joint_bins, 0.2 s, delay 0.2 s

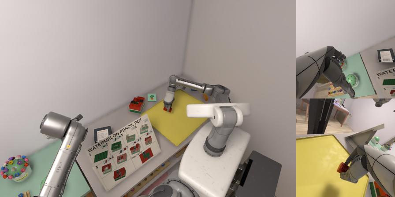R joints 20 67 -17 96 106 -91 -82, 499 -452 891, -1 0 -100, -22 98 1, 14, tips 15 30 134, 16 72 136, 7 48 68, -11 47 60. L joints 62 70 -29 124 71 -98 59, 607 295 1239, 0 0 -100, -100 0 0, 104, tips 9 10 133, 25 -112 135, 6 -113 135, -11 -113 131. Torso joints 762. Base. Camera 17 417 1913, 46 -57 -68, -79 -62 -1

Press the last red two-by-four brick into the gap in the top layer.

138 121 125 119 118 139 152 0 128 128 128 128 128 128 128 128 128 128 128 128 128 128 128 128 128 128 128 255 128 128 128 128 128 128 128 128 128 128 128 128 128 128 128 128
